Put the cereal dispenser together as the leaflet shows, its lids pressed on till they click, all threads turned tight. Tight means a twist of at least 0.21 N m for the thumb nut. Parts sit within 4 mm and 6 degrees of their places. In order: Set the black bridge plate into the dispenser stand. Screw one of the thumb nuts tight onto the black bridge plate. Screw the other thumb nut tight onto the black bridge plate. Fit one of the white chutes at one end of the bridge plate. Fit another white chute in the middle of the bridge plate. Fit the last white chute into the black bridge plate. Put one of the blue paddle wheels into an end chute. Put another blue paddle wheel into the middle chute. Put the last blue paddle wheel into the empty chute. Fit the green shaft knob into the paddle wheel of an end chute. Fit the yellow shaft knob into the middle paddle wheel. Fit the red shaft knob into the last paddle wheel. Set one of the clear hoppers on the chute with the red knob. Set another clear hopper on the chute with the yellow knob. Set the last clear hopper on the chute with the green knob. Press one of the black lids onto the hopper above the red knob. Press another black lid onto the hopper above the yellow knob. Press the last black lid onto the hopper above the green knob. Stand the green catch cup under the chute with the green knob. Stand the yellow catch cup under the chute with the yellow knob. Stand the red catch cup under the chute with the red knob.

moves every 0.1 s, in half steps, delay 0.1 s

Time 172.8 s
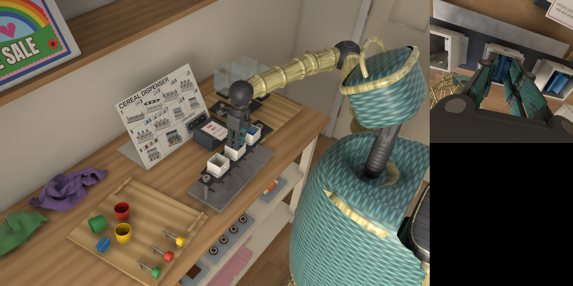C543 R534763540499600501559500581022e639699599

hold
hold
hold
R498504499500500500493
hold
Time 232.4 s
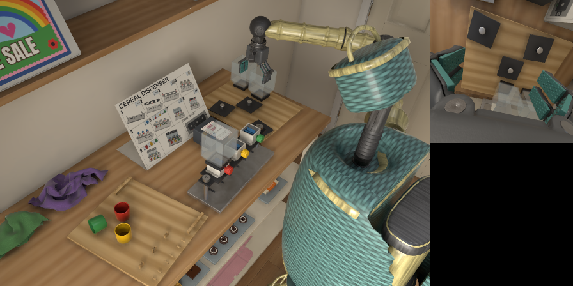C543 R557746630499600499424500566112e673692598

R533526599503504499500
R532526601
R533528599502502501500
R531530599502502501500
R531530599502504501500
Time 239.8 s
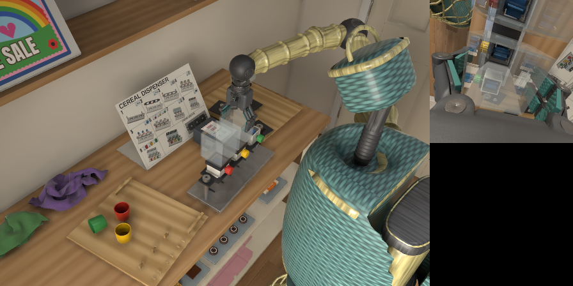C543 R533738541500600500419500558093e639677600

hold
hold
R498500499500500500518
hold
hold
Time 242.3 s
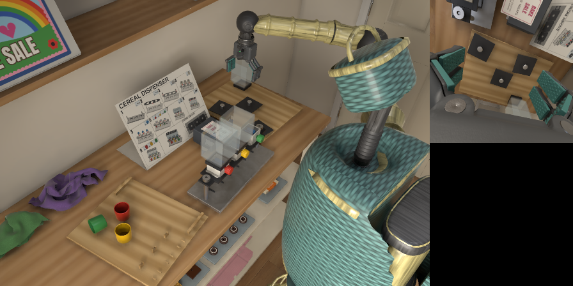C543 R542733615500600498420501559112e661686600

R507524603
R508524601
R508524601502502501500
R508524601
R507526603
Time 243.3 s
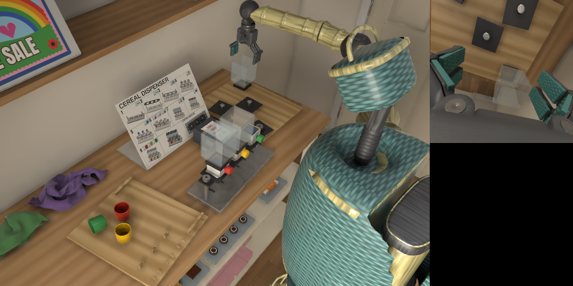C543 R548747671500600498420501560112e647693603

R505538597
R505540588
R504540566
R502536543
R500520520
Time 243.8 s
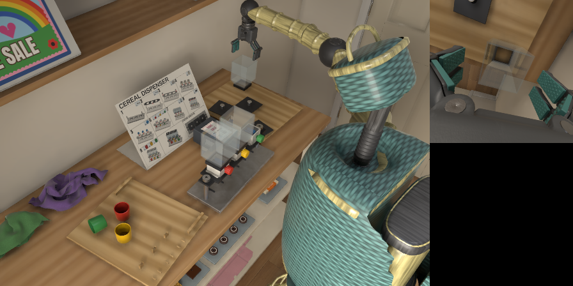C543 R551757695500600497421502561112e626699603

R497504505
hold
hold
hold
R498504499
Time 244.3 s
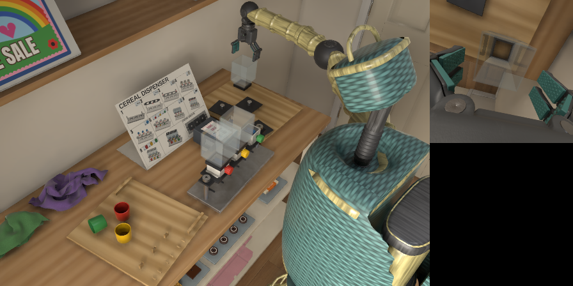C543 R551760698500600499421501561112e623701603

R498518499502500501500
R496536498
R498548499
R498548499
R499542497
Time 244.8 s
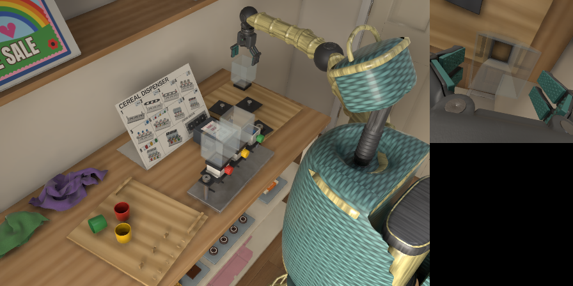C543 R550767698500600499421500561112e623704603

R499532497
R501516498
hold
hold
R499498497500500500460
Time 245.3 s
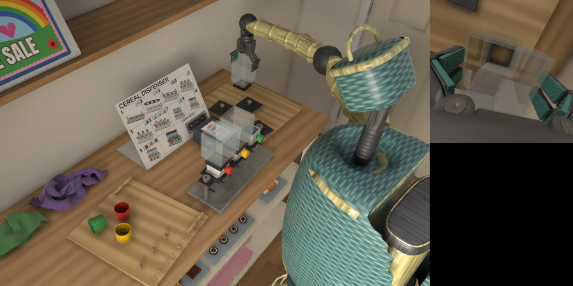C543 R550775698500600499421500561112e623707603

R498498499500500500460
R498500499500500500460
R498500499502500501460
R501500498502500501490
R500500500500500500490
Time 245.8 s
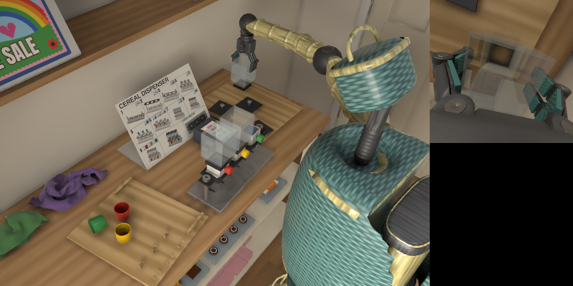C543 R550774698500600500421500561093e624707603

R498500499501500498490
R498500499
hold
hold
hold
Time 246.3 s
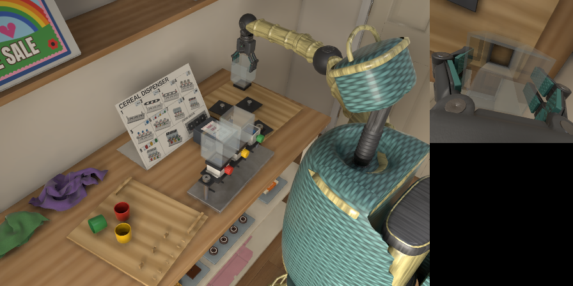C543 R550774698500600500420500561093e624707603

hold
R500478480
R502456459
R505444432
R506446408
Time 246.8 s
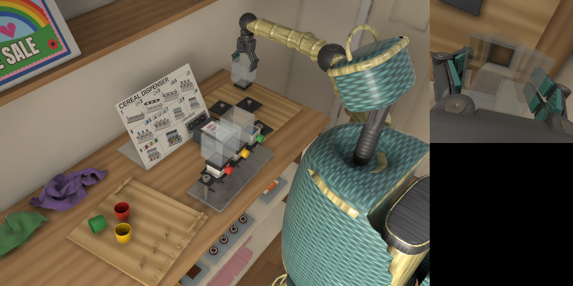C543 R551771695500600500421500561093e630704604

R505450394
R506454392497498501500
R508456393e573488495
R506456392e565492493
R506458392e557486491
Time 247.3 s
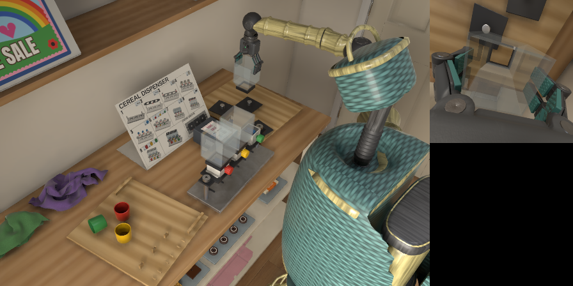C543 R552759668500600501420499560093e654697603

R506458392
R506460392
R506458392
R506460392498498499500
R504462392
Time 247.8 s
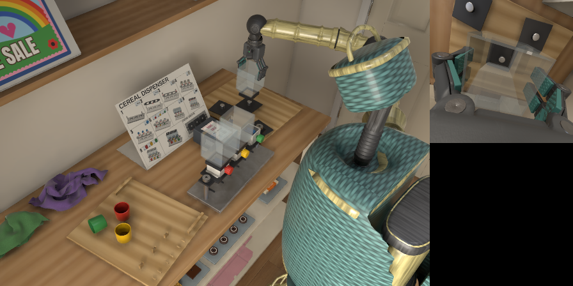C543 R554749640499600501420499560093e668693600

R504462392
R507462391
R506462392e520496494
R506464392
R507466391496498498500
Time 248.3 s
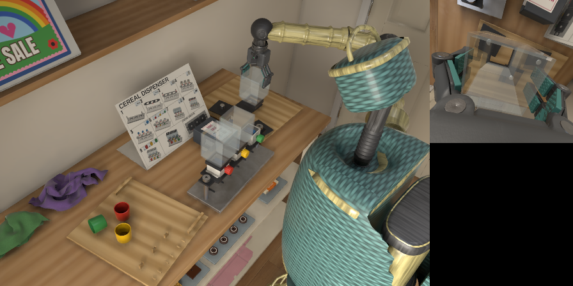C543 R556739611499600501420499560093e676690597

R507466391
R505468390
R505470394
R504480411
R503490433498498499500
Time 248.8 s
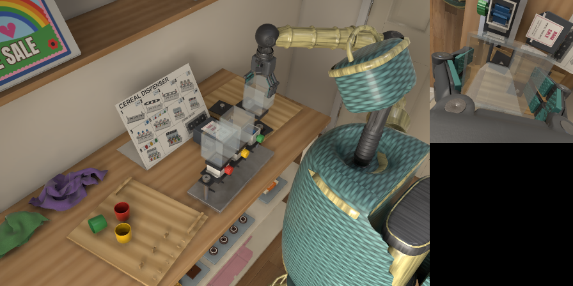C543 R557731583500600500419500559093e677686596

R502496463
R500496487
R499498497
hold
R497498496
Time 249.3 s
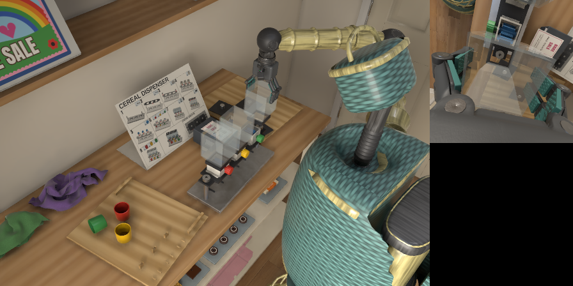C543 R558730574500600499419500559093e676684596

R485500480499500502500e487504505
R471504462
R465512453499500502500
R464516450
R477520465
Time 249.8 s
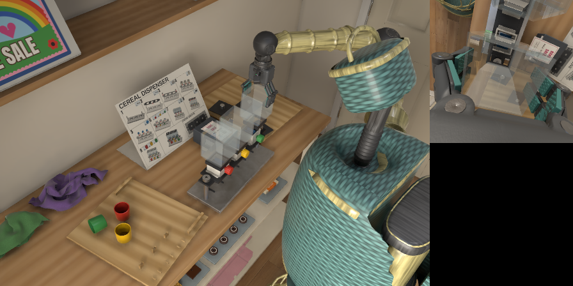C543 R553732568499600499419500559093e670684598

R490522484
R499522497
R500520500
R500510500
R499502497
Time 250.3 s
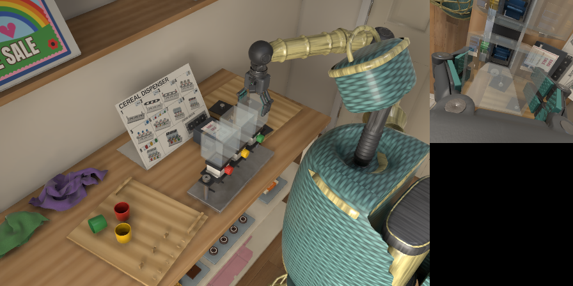C543 R550738563498600498419500559093e666684599

hold
hold
R500502500499500502518
hold
hold
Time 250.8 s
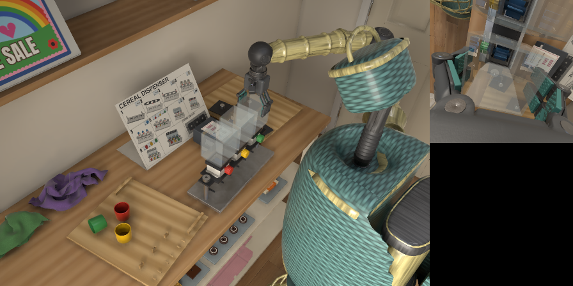C543 R550738563499600499419500559095e666684599

hold
R498494499
R498468499
R501440503500502500500e500482496
R509422519501506498500e511480494
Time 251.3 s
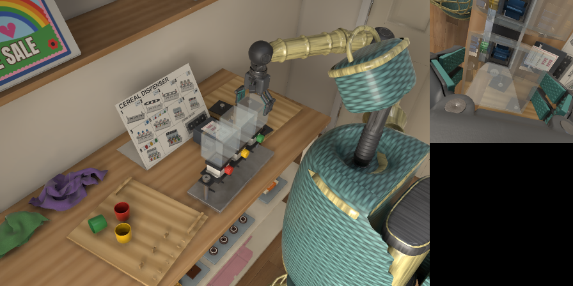C543 R550736563498600498419500559112e666683598

R515422543501510498500
R522444570500514500500
R529478589500516500500
R532518592501516498500
R529548589501516498460
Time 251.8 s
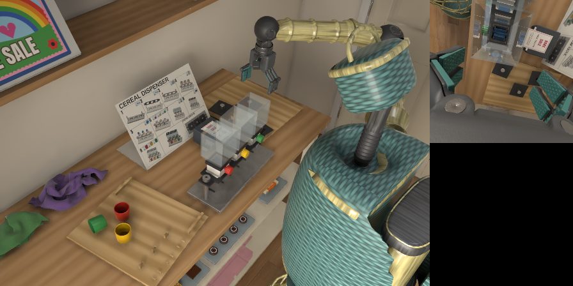C543 R555720577498600499425500566112e673681596

R522570575501518498460e531542499
R519582564503518499460
R517592554503516499460
R515598547502516501471
R513600539502516501500
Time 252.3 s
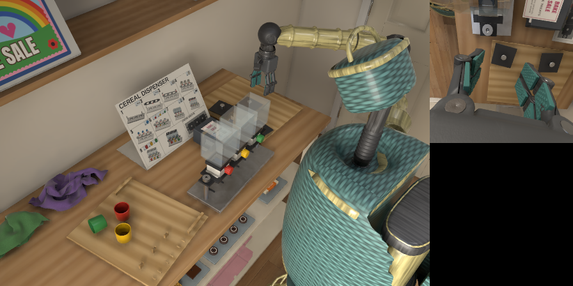C543 R561739597499600499437501577055e682690595

R510602531503516499500
R508606526501516498500
R506608520500516500500e505536503
R506608516502516501500e498540504
R504604511502516501500
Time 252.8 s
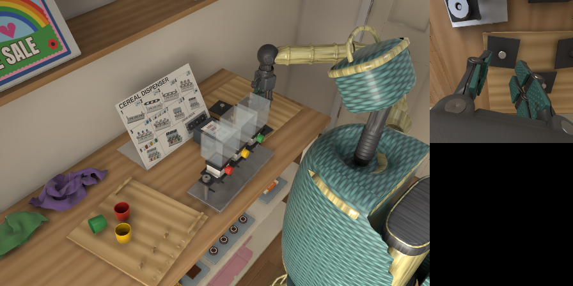C543 R564766606500600499449501586042e684699596

R502588505502514501500
R500566500502510501500
R499534497
R499510497500502500500
hold
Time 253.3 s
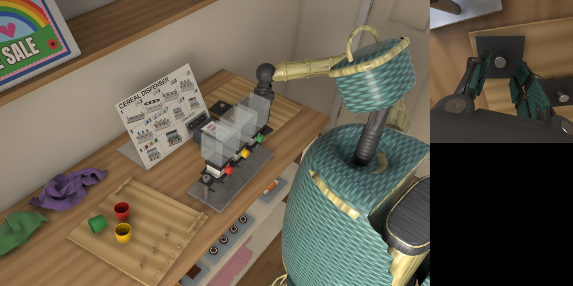C543 R565787608500600499458500591042e683705597

hold
R500524496
R501548494502500501500
R501554494
R500544496
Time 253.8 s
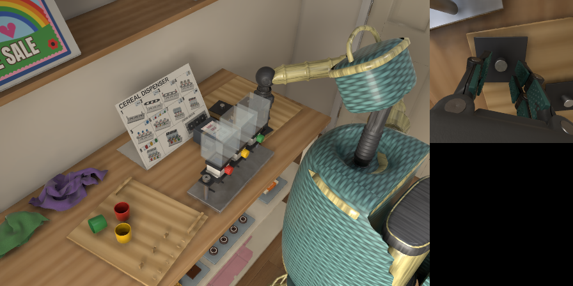C543 R565792607499600500459500591042e682706597

R501526498
hold
hold
R498498499500500500460
R498500499500500500460
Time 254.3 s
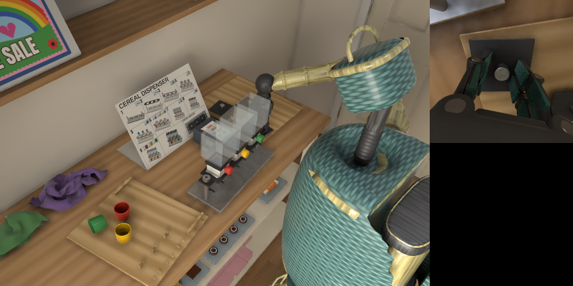C543 R565798607499600500459500591042e681707597

R498500499500500500460
R500500500500500500469
hold
hold
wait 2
R499468497e505498498
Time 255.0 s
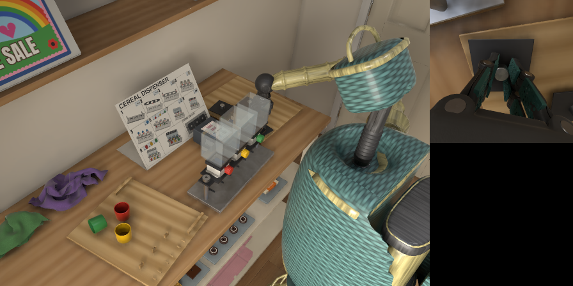C543 R565798607499600500459500591019e681707597

R499432497e513488495
R501406498e511476494
R501394498e511472494
R498388499
R498386499
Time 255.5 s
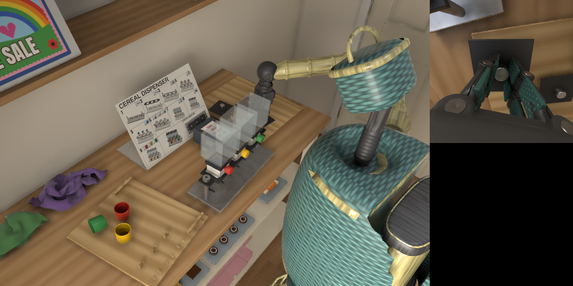C543 R565780607499600500459499591019e684703596

R501388498
R499386497
R497386496501498498500e492470498
R493386490501496498500e489470499
R490390480498494499500e482466500
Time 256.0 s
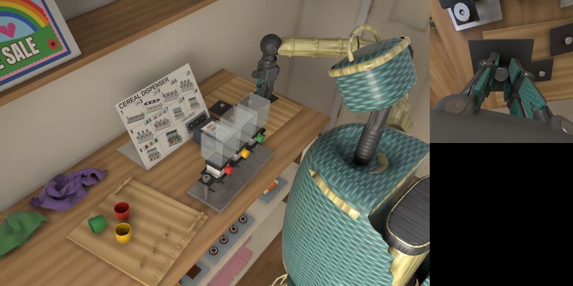C543 R565750607499600500458499591019e686694595

R483394470498494499500e479462501
R477400456500494500500e468458503
R469406444501494498500e463458505
R464418430501496498500
R460428421500494500500
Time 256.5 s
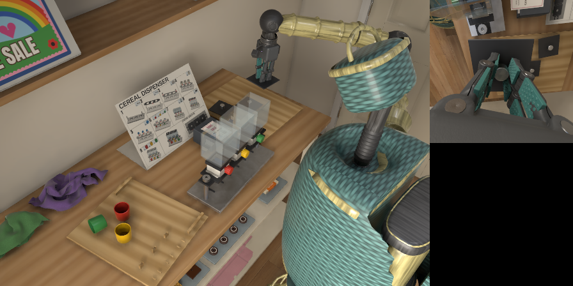C543 R560722598499600500454499589019e680684595

R456442415498494499500
R453452412497494501500
R451464406499494502500e437468503
R448474403500494500500
R449488401498494499500
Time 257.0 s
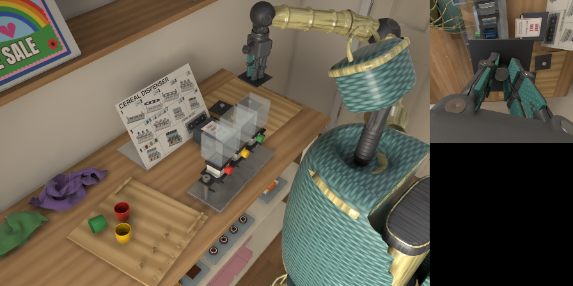C543 R548707575499600501449499586019e665673596

R448496403497496501500
R449508401499496502500
R449516401499494502500e419480498
R448526403497494501500e416486496
R449534406497494501500e415488493
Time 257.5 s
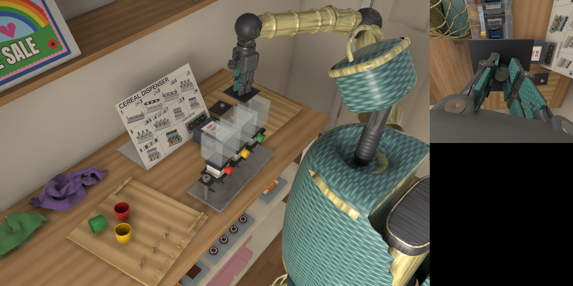C543 R534707548499600501445499583019e644664596

R452540409499494502500e414490491
R456544411499494502500e415494489
R463542428e429500491
R473536450499496502500
R485520475
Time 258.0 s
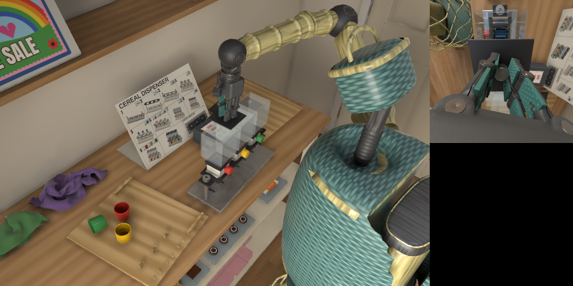C543 R522718525499600500441499581019e622662593

hold
hold
hold
R490506484504500502500
R480510471506500505500
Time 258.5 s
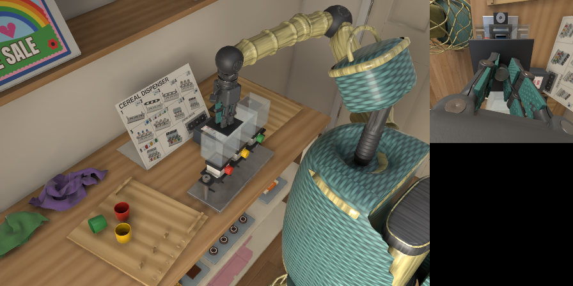C543 R520720522498600500440499580019e619662593

R481516474506500505500
R490518484
R495520496
R498518499
hold
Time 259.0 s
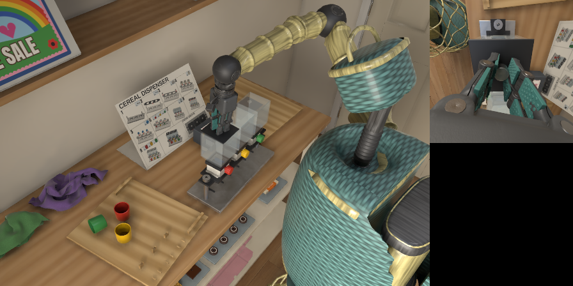C543 R517725517496600504440495580019e612661591

hold
hold
hold
R500514500
R500522500
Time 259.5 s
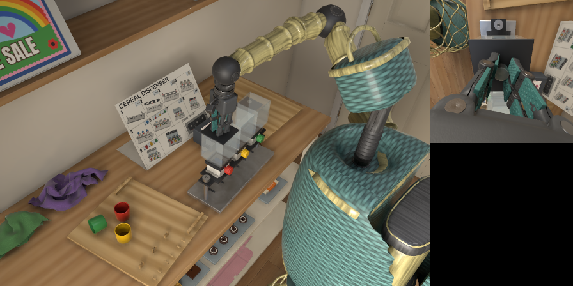C543 R517725517496600503440495580019e612661591

R498528499502500501500
R497534501
R496534500
R496534500
hold
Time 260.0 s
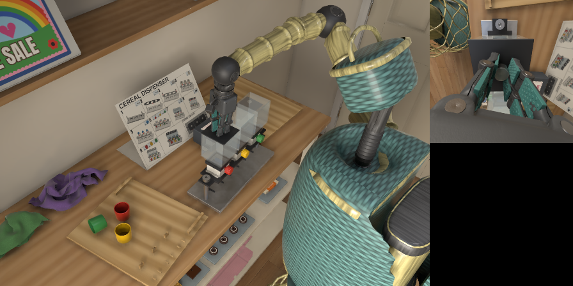C543 R517726517498600502440497580019e612662592

R498532499
R498522499e500512504
R497508501e501506503
R497498501e503498499
R498490499e504492497
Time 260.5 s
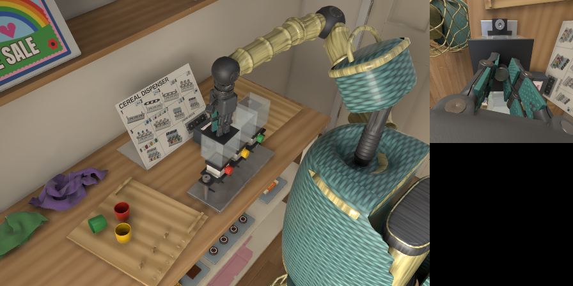C543 R517726517498600502440497580019e612662592

R498488499
hold
hold
hold
R500506500
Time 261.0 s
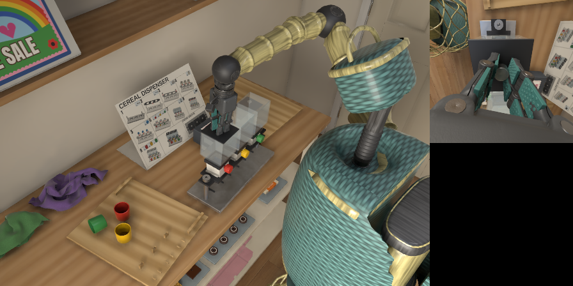C543 R517724517497600503440495580019e612661591

R503510499
R500508500
R497504501501500503521
hold
hold
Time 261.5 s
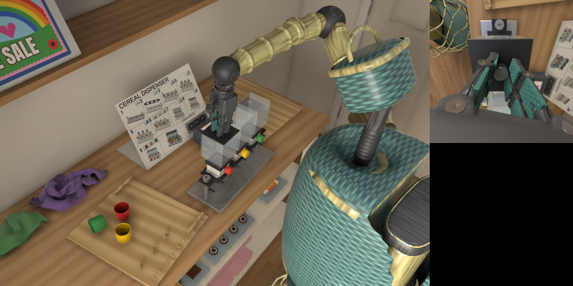C543 R517726517497600502440496580031e612662592

hold
R500498500502500501500
R500466504
R500432513
R502432547500498500500
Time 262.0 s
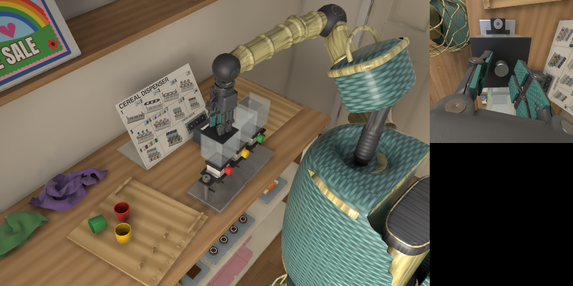C543 R517721518496600503440495580040e613660591

R503458583e550512515
R504488608e555532524
R505510613498500499500
R504524608
R504532604501500498500
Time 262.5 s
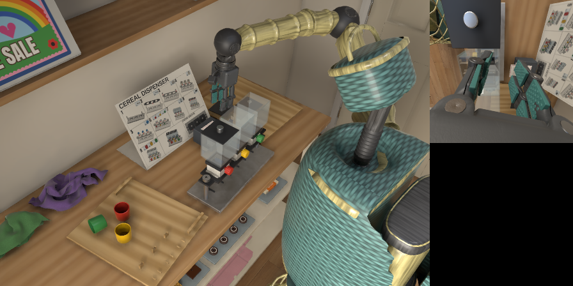C543 R518715542497600502439496579040e626663595

R503540603
R503546603501498498500
R503548601e531544514
R504550599
R505556597500500500500
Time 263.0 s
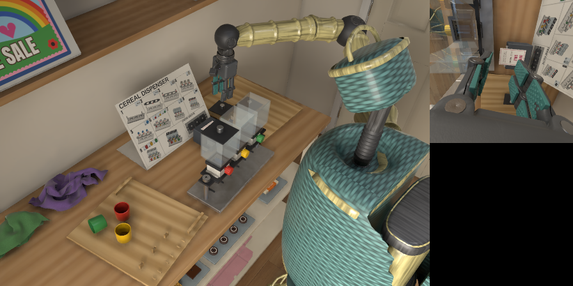C543 R519726570498600501438498579040e637674599

R504560595
R503560592
R501562591501498498500
R502564589
R503568588
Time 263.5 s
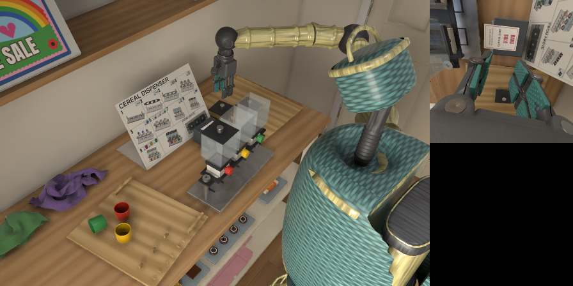C543 R521742596499600500438499578040e642683601

R503570588e501540507
R502572585500500500500
R502574585
R501574582
R502576580500498500500
